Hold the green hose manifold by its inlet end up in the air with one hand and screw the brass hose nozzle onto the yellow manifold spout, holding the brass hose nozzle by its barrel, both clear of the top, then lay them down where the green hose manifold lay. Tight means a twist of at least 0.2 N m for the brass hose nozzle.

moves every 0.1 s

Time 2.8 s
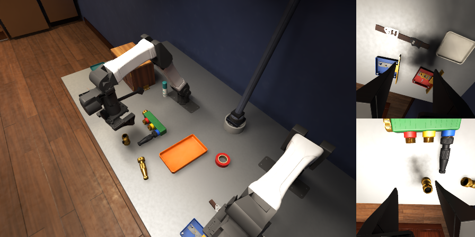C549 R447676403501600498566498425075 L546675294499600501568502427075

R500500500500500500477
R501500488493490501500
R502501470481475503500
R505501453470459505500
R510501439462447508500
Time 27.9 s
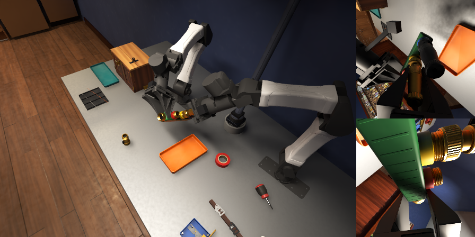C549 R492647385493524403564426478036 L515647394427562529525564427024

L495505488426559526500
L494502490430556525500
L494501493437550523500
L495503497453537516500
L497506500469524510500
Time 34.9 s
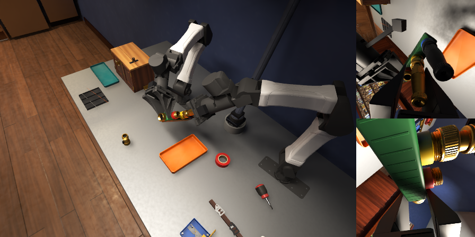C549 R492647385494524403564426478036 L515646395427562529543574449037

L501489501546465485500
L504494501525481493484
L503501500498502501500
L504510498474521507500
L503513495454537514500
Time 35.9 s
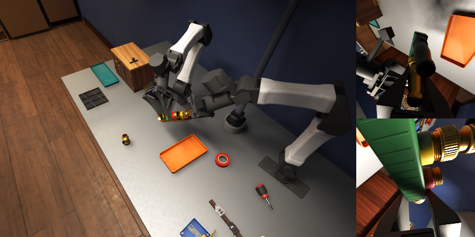C549 R492647385493524403563426477036 L516647394428563529510551415024

L493502492431556525500
L493501495439551522500
L495504500456537516500
L497506505475521508513
L500501509502500498500
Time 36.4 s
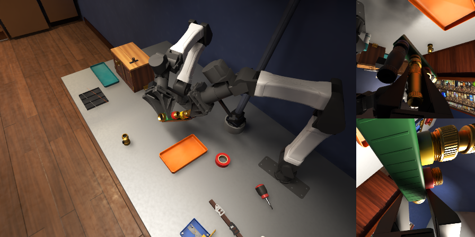C549 R492647385493524403564426477036 L515648393428563528457491410029

L501495513526481490500
L500487513547465484500
L498481513561454480500
L497478511571447477500
L495476510575443476500
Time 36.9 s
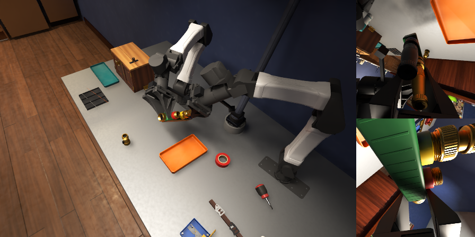C549 R492647385493524403564426477036 L515647395428563529489531405037

L495476507577441475500
L496478505576442475500
L497482502571445476500
L500486501564452479500
L502491501546466485500
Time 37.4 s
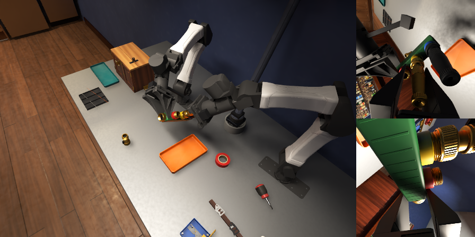C549 R492647385494524403564426478036 L515646395427562529553578466037

L504495501525482493484
L503503500497502501500
L503509498474521508500
L503513495454537514500
L502513492440549519500
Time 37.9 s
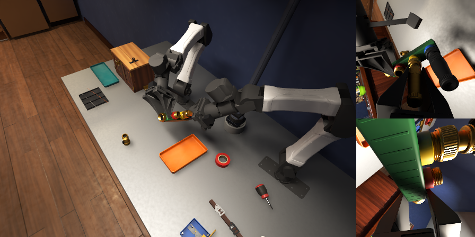C549 R492647385494524403564426477036 L515647395427562529555578471024

L500511489431556522496
L498509488428559525500
L496507488426560526500
L494504489427560526500
L493501492431557525500
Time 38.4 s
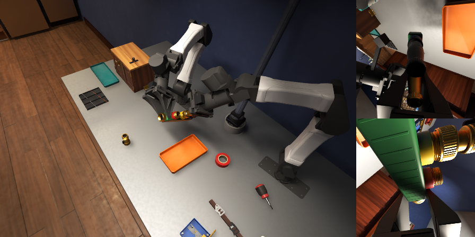C549 R492647385493524403563426477036 L515648394428563529496538407024

L493500495438551523500
L494503499454538517500
L496506502471525510500
L497507503
L497507504
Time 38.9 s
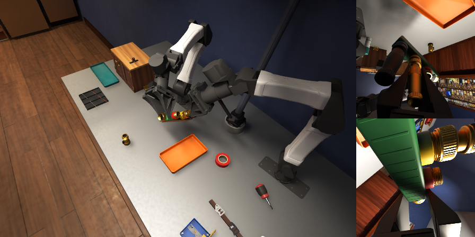C549 R492647385493524403563426477036 L515648393428563528454486412024

hold
hold
L496500511516490495513
L495493517535476489500
L496487518553462483500
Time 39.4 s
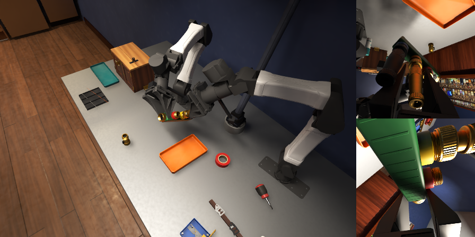C549 R492647385493524403563426477036 L515648394428564528457491410037

L498481516565451479500
L496478512572445476500
L495476510575442475500
L496477507577441474500
L497479505577442474500
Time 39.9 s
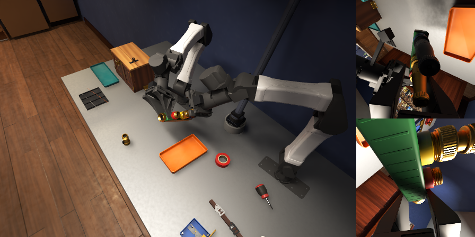C549 R492647385493524403563426477036 L514646395427562528518558420037

L499483503572446476500
L500487501565452479500
L502491501546465485500
L503495500525481493484
L503502500498502501500
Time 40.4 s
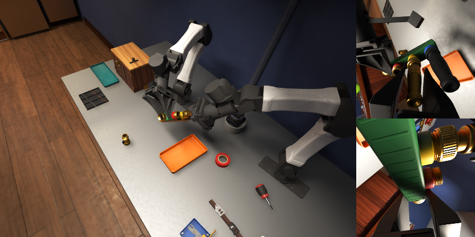C549 R492647385493524403563426477036 L515647395428563529562577486033

L503509499474521508500
L504513496455538514500
L503513493440549519500
L501512490432556522496
L500510489427560524500
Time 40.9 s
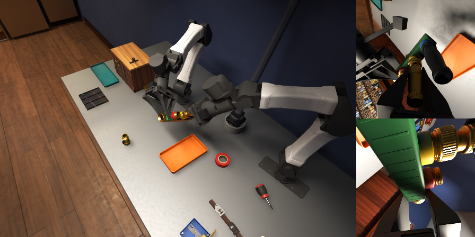C549 R492647385493524403563426477036 L515647395428563529537571440024

L498507489426561525500
L496505490427560526500
L495502492431556525500
L495501495439550522500
L496504500456537515500
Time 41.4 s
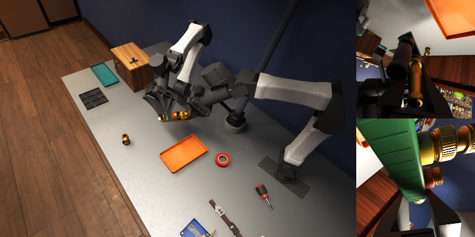C549 R492647385493524403563426477036 L515648394428563529470508405024

L499507504476521507513
L501503508502500497500
L502497512526481488500
L501489512546465483500
L499482512561454479500
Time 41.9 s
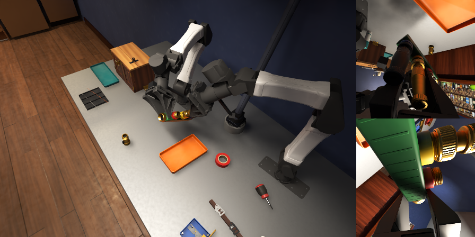C549 R493647385494524403563426478036 L515648395428563529466504406037

L498479510570447476500
L496477508574443475500
L497478506576442475500
L497480504576442474500
L498483502572446476500
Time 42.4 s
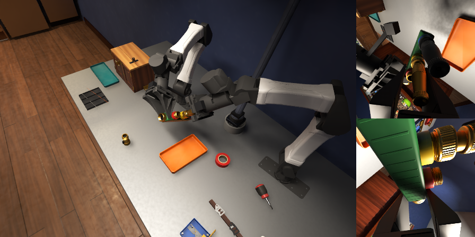C549 R493647385494524403563426478036 L514646395427562529532568434037

L498486500564451478500
L501490499
L503495500525481493484
L504502500497503501500
L503510499474521508500
